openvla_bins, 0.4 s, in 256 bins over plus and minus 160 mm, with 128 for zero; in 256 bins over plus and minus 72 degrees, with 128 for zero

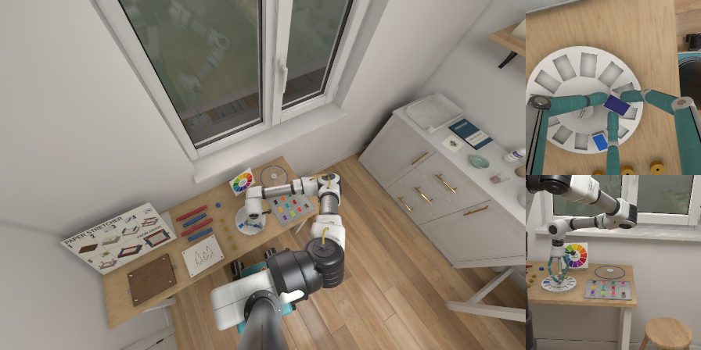R -43 292 1194, 0 46 89, -24 86 -45, 20, tips 0 -15 198, 15 8 199, -15 8 199. Base. Camera 1995, 0 -46 -89

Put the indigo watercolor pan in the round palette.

97 142 132 128 132 137 8 128 128 128 128 128 128 128 129 128 128 128 128
